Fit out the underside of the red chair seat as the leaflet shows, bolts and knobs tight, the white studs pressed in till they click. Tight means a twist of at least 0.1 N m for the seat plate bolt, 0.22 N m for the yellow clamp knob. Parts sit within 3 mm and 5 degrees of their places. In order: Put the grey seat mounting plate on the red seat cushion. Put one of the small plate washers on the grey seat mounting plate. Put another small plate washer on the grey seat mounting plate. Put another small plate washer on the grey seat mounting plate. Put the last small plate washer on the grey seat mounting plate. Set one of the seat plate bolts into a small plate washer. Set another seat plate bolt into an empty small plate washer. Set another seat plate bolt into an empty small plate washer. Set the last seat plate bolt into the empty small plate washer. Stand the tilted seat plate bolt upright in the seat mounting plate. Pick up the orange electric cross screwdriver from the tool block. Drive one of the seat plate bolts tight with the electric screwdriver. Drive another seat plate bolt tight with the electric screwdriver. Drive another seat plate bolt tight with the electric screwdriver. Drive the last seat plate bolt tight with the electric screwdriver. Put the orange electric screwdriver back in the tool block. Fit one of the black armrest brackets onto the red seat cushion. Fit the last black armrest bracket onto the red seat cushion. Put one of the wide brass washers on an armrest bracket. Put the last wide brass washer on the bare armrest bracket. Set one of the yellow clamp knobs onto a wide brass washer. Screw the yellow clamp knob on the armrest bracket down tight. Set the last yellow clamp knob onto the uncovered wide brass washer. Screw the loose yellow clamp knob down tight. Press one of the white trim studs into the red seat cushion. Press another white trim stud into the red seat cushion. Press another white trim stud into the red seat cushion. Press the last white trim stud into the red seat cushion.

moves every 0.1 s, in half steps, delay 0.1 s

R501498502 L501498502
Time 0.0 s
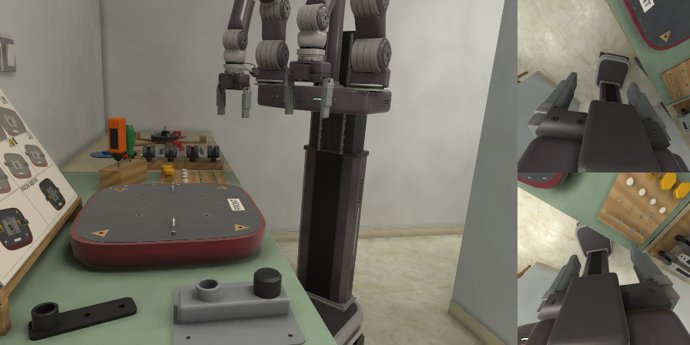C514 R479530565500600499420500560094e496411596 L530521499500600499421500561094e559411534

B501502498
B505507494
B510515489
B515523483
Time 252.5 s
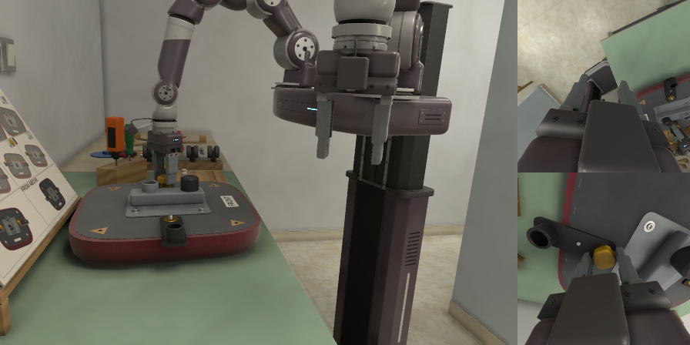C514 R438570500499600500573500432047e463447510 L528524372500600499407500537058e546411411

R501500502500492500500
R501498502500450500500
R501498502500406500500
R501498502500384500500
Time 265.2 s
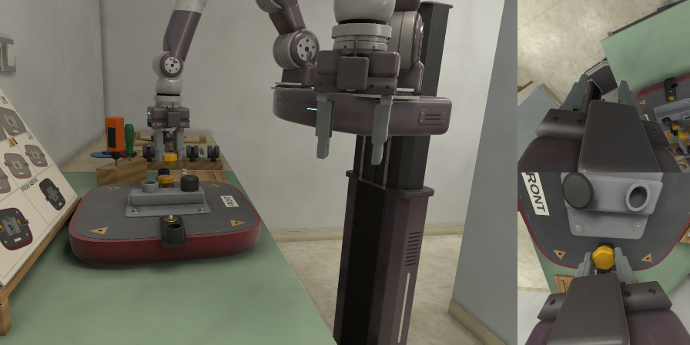C514 R443553488499600501421500438039e474434503 L528524372500600499407501537058e546411411

R522492417499428498500
R523494406499428498500
R524502403499426498500
R523514406497426500500
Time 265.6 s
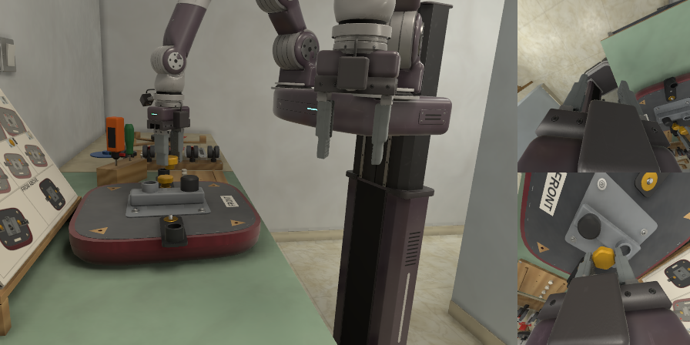C514 R448552472499600501458500409039e478435495 L528524372500600499407501537058e546411411

R523528412497426500500
R522536414497426500500
R520540418497428500500
R520540424498434501500
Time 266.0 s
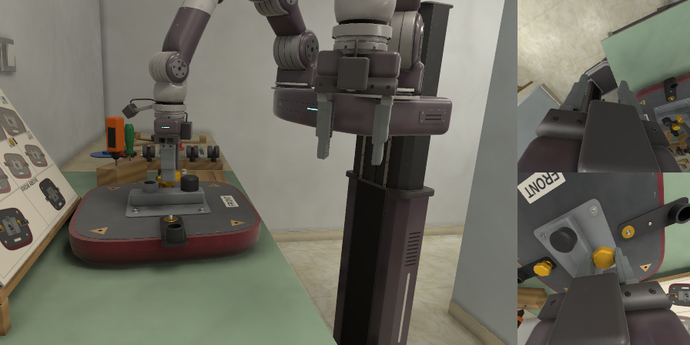C514 R453558450500600500519500402039e481446481 L529524372500600499407500537058e546411411

R515534445498454501500
R508526468497474500500
R503520488
R500512500
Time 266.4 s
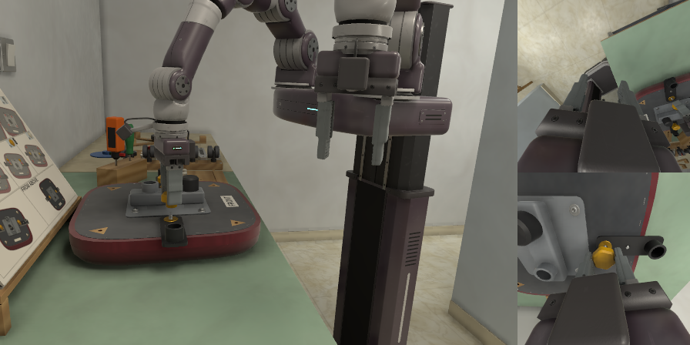C514 R456565440500600500547500412039e482453475 L529524372500600499407500537058e546411411

R500506503500500500500
hold
hold
hold
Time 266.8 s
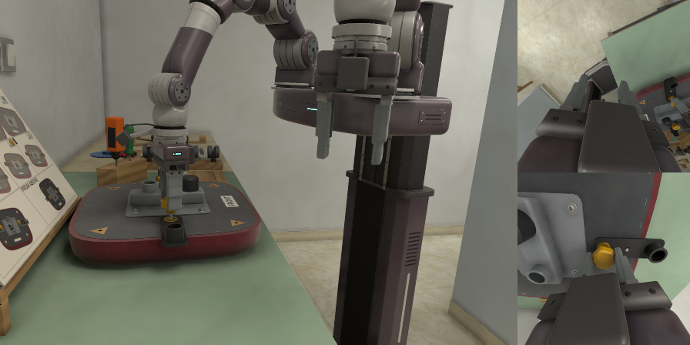C514 R456567440500600500547500412039e482454475 L528524372500600499407500537058e546411411

hold
hold
R501498504
hold
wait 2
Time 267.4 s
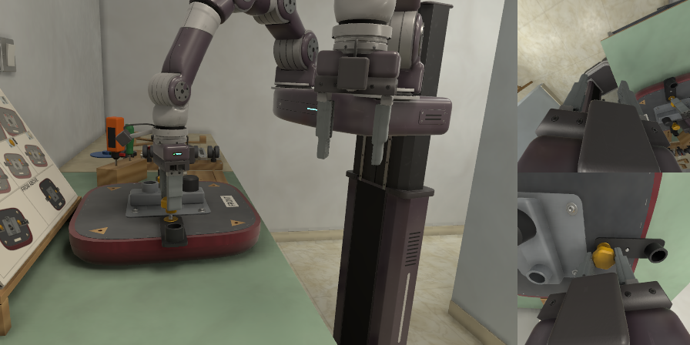C514 R456567440500600500547500412039e482454475 L529524372500600499407500537058e546411411

R501504504
R501508504
R500506503
hold
hold
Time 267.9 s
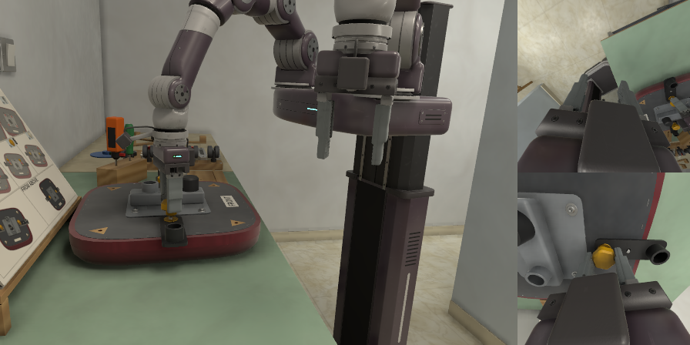C514 R456568440500600500547500412039e481455475 L529524372500600499407500537058e546411411

hold
R500500503
R500502503
R501504502
R501504502
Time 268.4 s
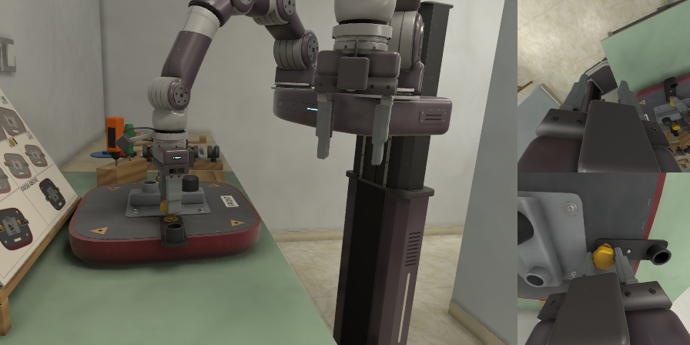C514 R455569440500600500547500412039e481455475 L529524372500600499407500537058e546411411

R501504504
R501504504
hold
hold
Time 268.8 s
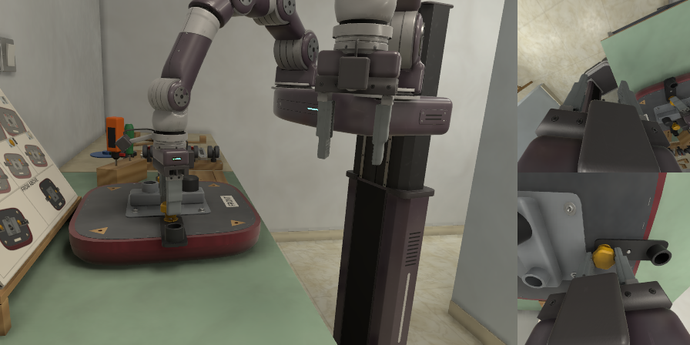C514 R455569440500600499547500412039e481456475 L529524372500600499407500537058e546411411

hold
R501506504
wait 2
R501506504500550500500
R501506504500600500500
R501506504500618500500
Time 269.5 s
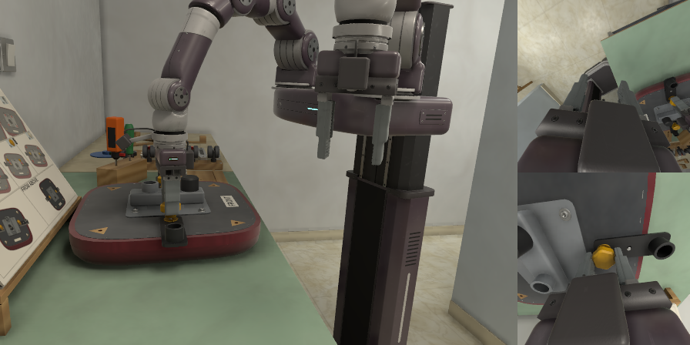C514 R455569440500600499514499401039e481456475 L529524372500600499407500537058e546411411

R501506504500622500500
R501506504500620500500
R501506504500622500500
R502504503500622500500
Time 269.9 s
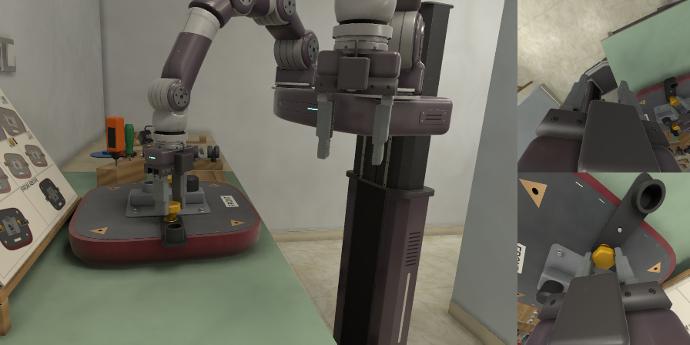C514 R455569440500600499432499427039e481456475 L529524372500600499407500537058e546411411

R502504503500622500500
R501504504500622500500
R501504504500622500500
R501504504500622500500
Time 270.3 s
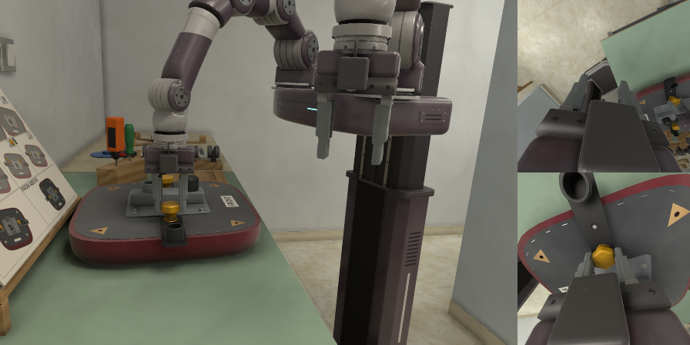C514 R455569440500600499400500508039e481456475 L529524372500600499407500537058e546411411

R501504504500622500500
R501504504500622500500 L500498503
R500504503500622500500
R500504503500622500500
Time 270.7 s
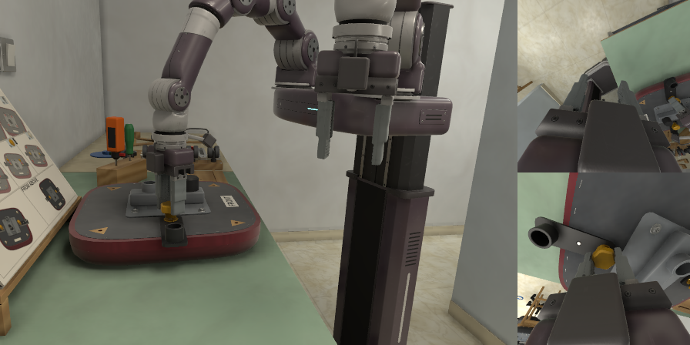C514 R455569440500600499444500583039e481456475 L529524372500600499407500537058e546411411

R501504504500622500500
R501504504500622500500
R501504504500622500500
R501504504500620500500
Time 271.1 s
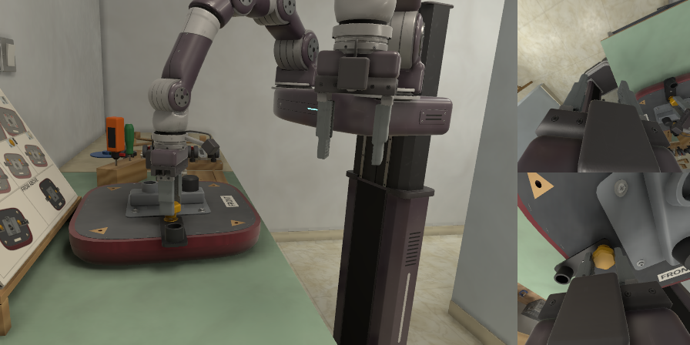C514 R455569440500600499530501595039e481456475 L529524372500600499407500537058e546411411

R501504504500620500500
R501504504500622500500
R501502504500622500500
R501502504500624500500
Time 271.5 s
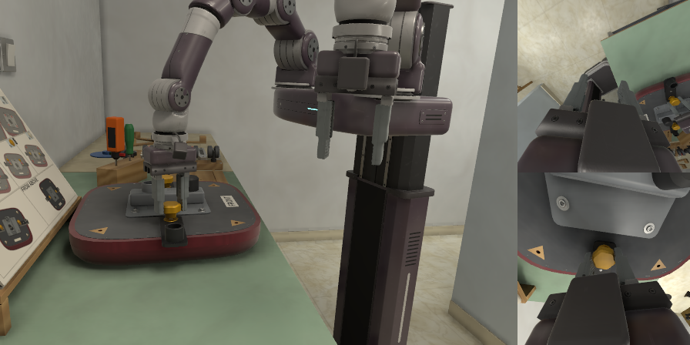C514 R455570440500600499593501537039e481456475 L529524372500600499407500537058e546411411

R501502504500614500500
R501502504500572500500
hold
hold
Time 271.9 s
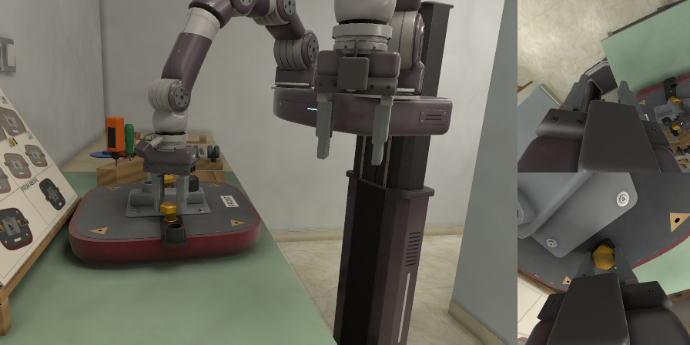C514 R455570440500600499599500484039e481456475 L529524372500600499407500537058e546411411

R501502504500502500500
hold
hold
R500498503
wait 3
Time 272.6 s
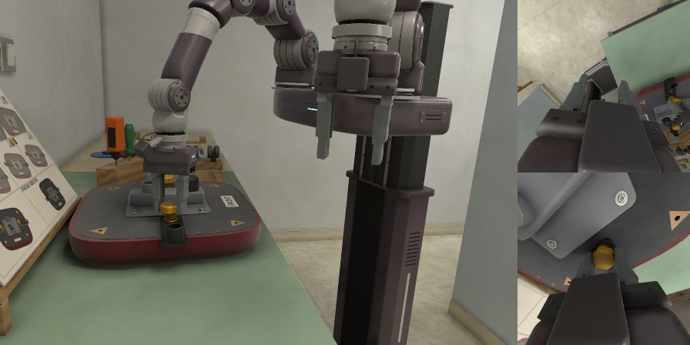C514 R455570440500600499599500483039e481456475 L529524372500600499407500537058e546411411

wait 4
R501498502500500500510
R501498502500500500508
hold
hold
hold
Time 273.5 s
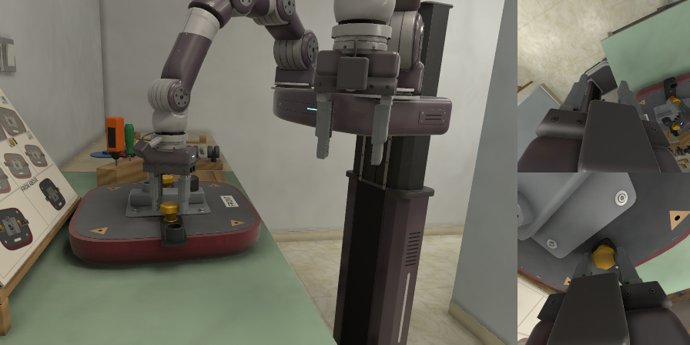C514 R455570440500600500599500483047e481456475 L528524372500600499407500537058e546411411

R501500504500468500500
R501502504500420500500
R501502504500390500500
R501500502500382500500
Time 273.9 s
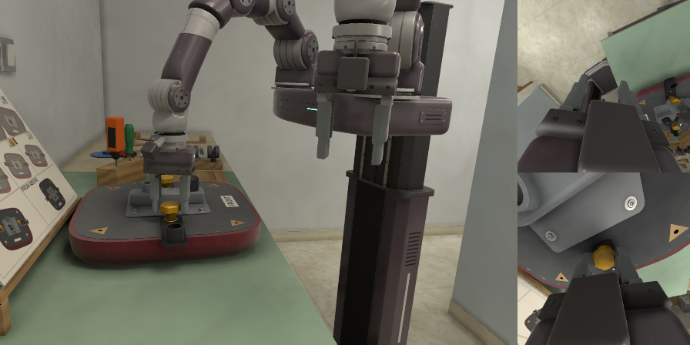C514 R455570440500600500598500520047e481456475 L528524372500600499407500537058e546411411

R501498502500378500500
R501498502500378500500
R501498504500380500500
R501498504500382500500
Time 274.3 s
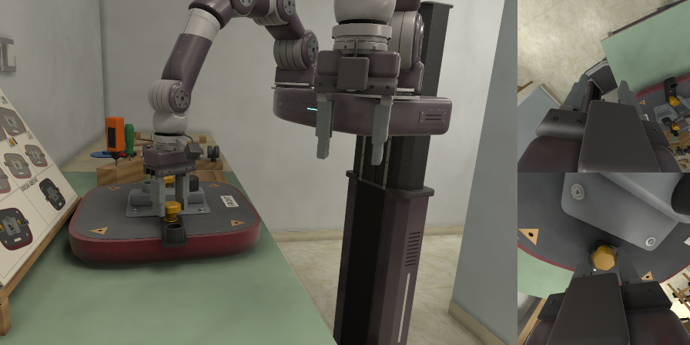C514 R455570440499600500545501589047e481456475 L528524372500600499407500537058e546411411

R501498502500380500500
R501498502500380500500
R501498502502380499500
R500498503502380499500
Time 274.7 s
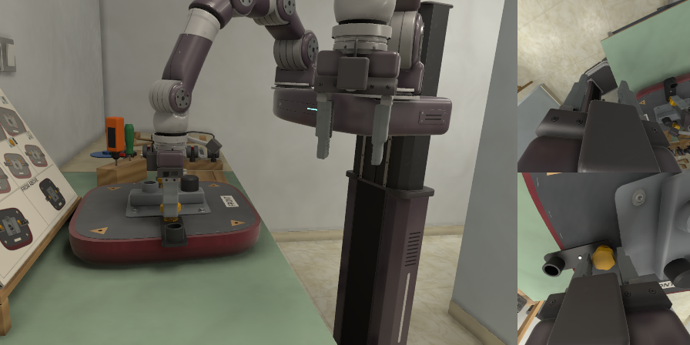C514 R455570440499600499459500591047e481456475 L528524372500600499407500537058e546411411

R500500503500380500500
R502500503500380500500
R502498503500380500500
R501498502500380500500
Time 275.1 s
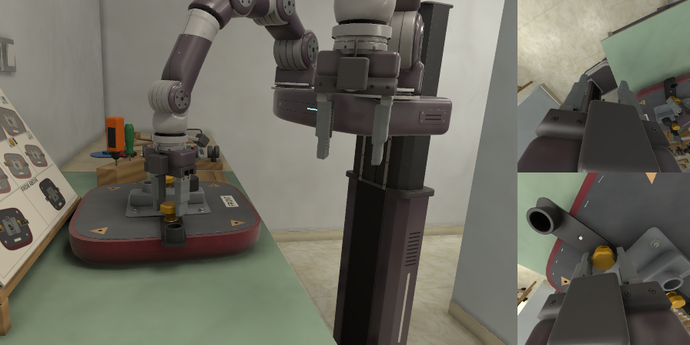C514 R455570440499600500403500525047e481456475 L528524372500600499407500537058e546411411

R500498503500380500500
R500498503500380500500
R502498503500378500500
R502498503500380500500
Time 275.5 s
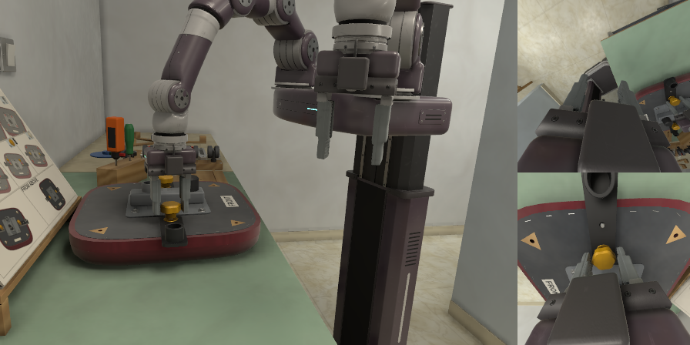C514 R455570440500600499414499449047e481456475 L528524372500600499407500537058e546411411

R501498502500380500500
R500498503500380500500
R500498503500380500500
R501498502500380500493
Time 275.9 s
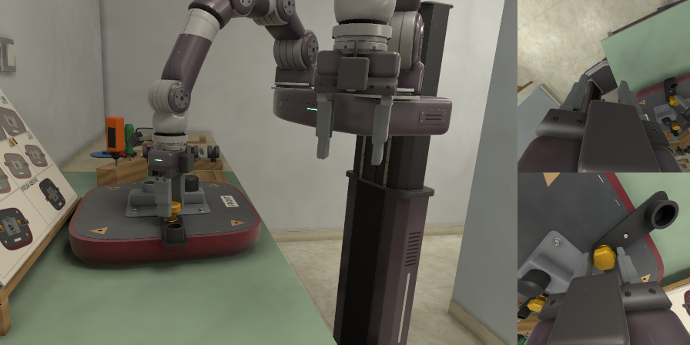C514 R455570440500600500498500400047e481457475 L528524372500600499407500537058e546411411

R501498502500412500500
R501498502498458501500
R501498504498490501493
hold
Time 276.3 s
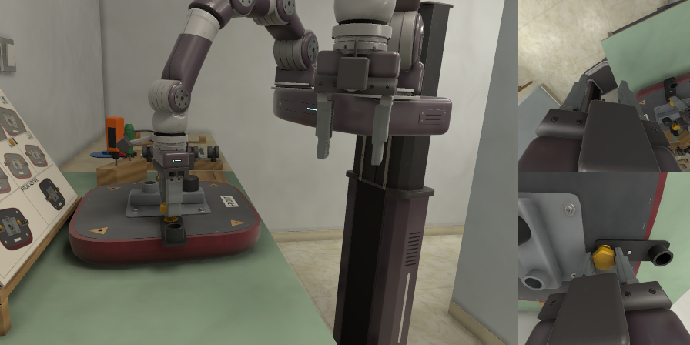C514 R455570440499600499548500412040e481456475 L528524372500600499407500537058e546411411

hold
hold
R501498504500500500493
R501498504500500500504
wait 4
R501498504500550500500
R501498504500600500500
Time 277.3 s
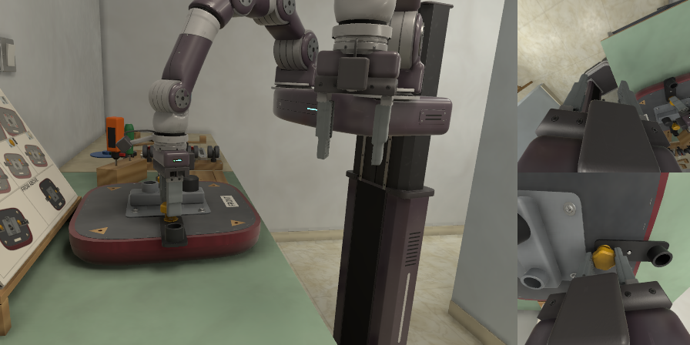C514 R455570440499600499544500410039e481456475 L528524372500600499407500537058e546411411

R501498504500620500500
R501498504500624500500
R501498504500624500500
R501498504500622500500
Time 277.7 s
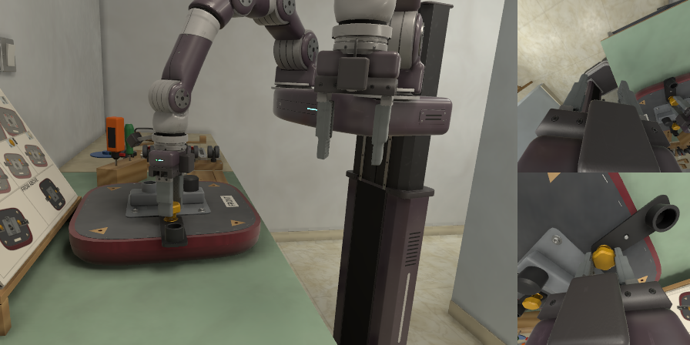C514 R455570440499600500459499409039e481456475 L528524372500600499407500537058e546411411

R501498504500622500500
R501498504498622501500
R501498504498620501500
R501498504498622501500
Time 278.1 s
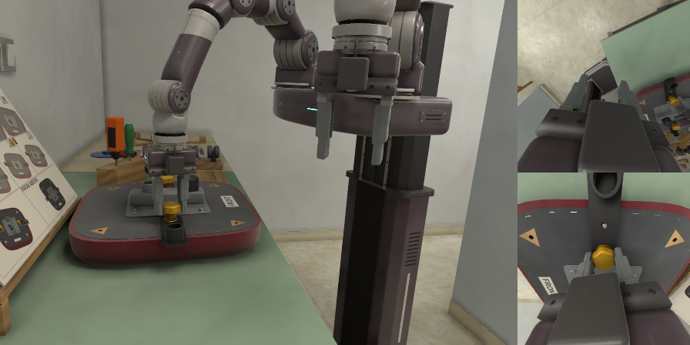C514 R455570440500600500407500464039e481457475 L528524372500600499407500537058e546411411

R501498504500622500500
R501498504500624500500
R501498504500624500500
R501498504500624500500
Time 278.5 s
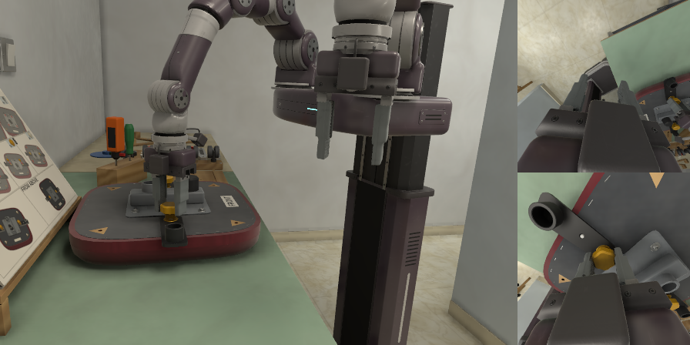C514 R455570440500600499419500559039e481457475 L528524372500600499407500537058e546411411

R501498504501624502500
R501498504501622502500
R501498504500622500500
R501498504500622500500
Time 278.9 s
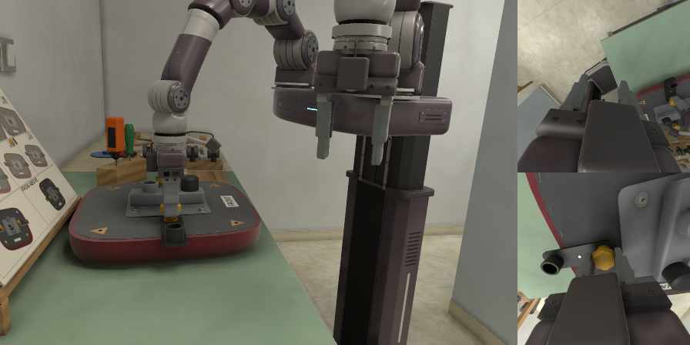C514 R455570440500600499497501600039e481457475 L528524372500600499407500537058e546411411

R501498504501620502500
R501498504501620502500
R501498504500622500500
R501498504500620500500
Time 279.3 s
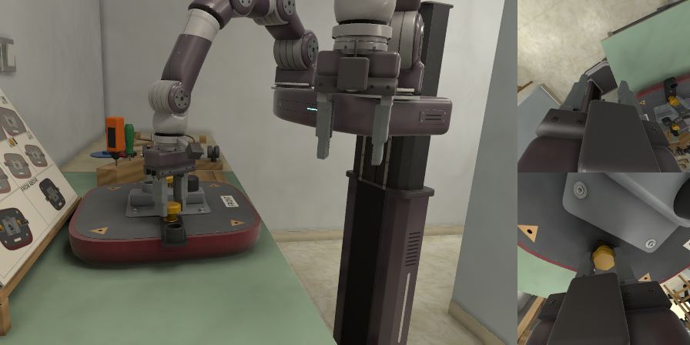C514 R455570440500600499576501565039e481457475 L528524372500600499407500537058e546411411

R501498504500620500500
R501498504500612500500
R501498504500572500500
R501498504500526500500
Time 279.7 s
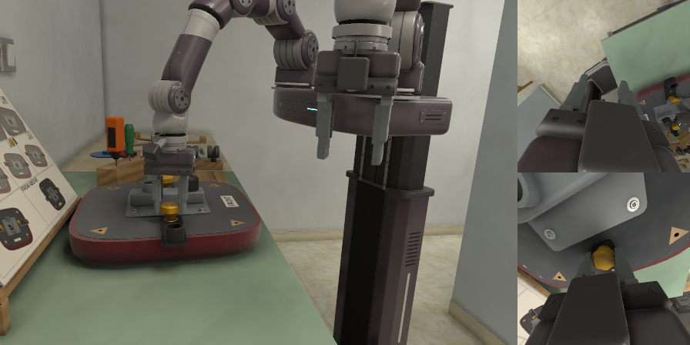C514 R455570440499600499600500494039e481457475 L528524372500600499407500537058e546411411

hold
hold
R501498504500498500510
R501498504500498500508
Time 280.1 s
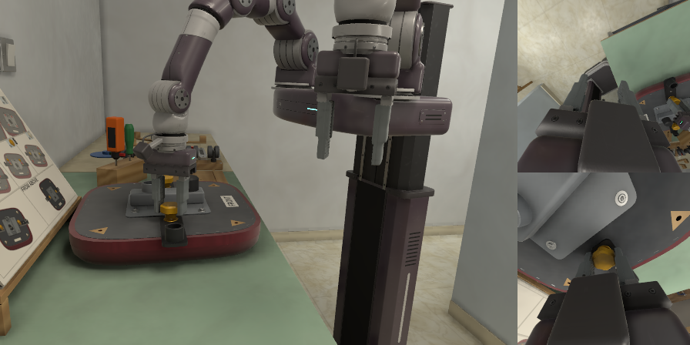C514 R455570440499600499598500482039e481457475 L528524372500600499407500537058e546411411

R501498502500492500500
R501498502500450500500
R501498502500404500500
R501498502500384500500
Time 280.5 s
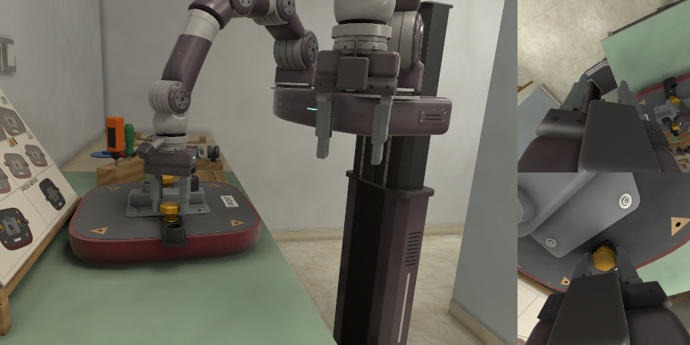C514 R455570440500600499600500498047e481457475 L528524372500600499407500537058e546411411

R501498502500380500500
R501498502500378500500
R501498502500380500500
R500498503500380500500
